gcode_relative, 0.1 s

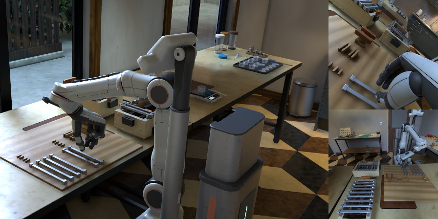R 495 -82 62, 0 -1 -100, -2 -100 1, 15, tips 21 48 176, 34 84 178, 9 85 178, -14 57 93, -30 55 85. Base. Camera -575 1061 867, 49 -79 -38, -83 -55 8

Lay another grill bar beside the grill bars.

G91 G1 X-0.6 Y0.5 Z-8.4 A0.0 B0.0 C0.0 S15.7
